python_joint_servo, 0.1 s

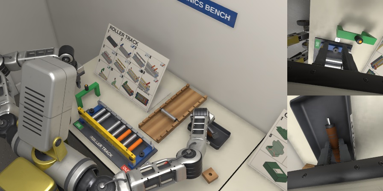R joints 91 38 -111 61 -92 55 -54, 639 -324 23, 37 -6 -93, -92 14 -38, 19. L joints 111 60 -100 110 -78 94 -51, 408 266 167, 0 0 -100, 98 -17 0, 32. Torso joints 363. Base. Camera -204 -545 1208, 55 37 -75, 57 -82 0
right.servo_j([1.596, 0.667, -1.933, 1.063, -1.610, 0.955, -0.951])
right.gripper.move(0.019)
left.servo_j([1.936, 1.050, -1.753, 1.919, -1.355, 1.639, -0.886])
left.gripper.move(0.032)
torso.move(0.363)
base.move(0.000, 0.000, 0.000)

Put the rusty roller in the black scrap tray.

right.servo_j([1.598, 0.669, -1.931, 1.066, -1.609, 0.956, -0.958])
right.gripper.move(0.009)
